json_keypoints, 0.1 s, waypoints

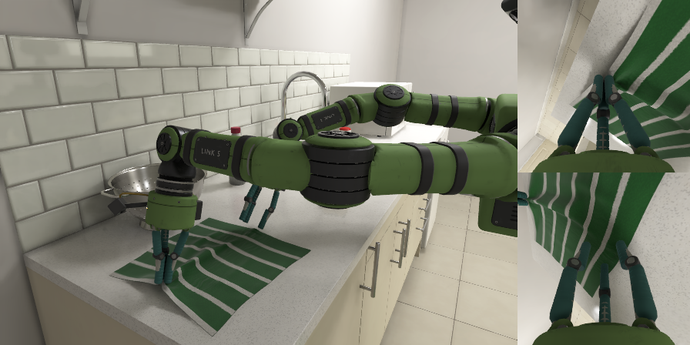R 572 213 38, 11 59 -80, 78 -55 -30, 44. L 576 481 36, -1 30 -95, 87 -48 -16, 4. Camera 151 819 383, 52 -80 -30, -84 -54 -2
{"right": {"points": [559.3, 142.6, 134.4, 546.9, 230.7, 47.7, 597.1, 195.2, 28.4]}, "left": {"points": [577.2, 444.4, 150.9, 587.0, 474.7, 34.6, 565.9, 486.3, 38.4]}}

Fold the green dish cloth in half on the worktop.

{"right": {"points": [555.5, 152.1, 129.5, 544.1, 236.6, 39.0, 593.5, 199.4, 21.0]}, "left": {"points": [576.5, 445.8, 151.9, 584.8, 475.6, 35.5, 567.4, 485.0, 38.4]}}
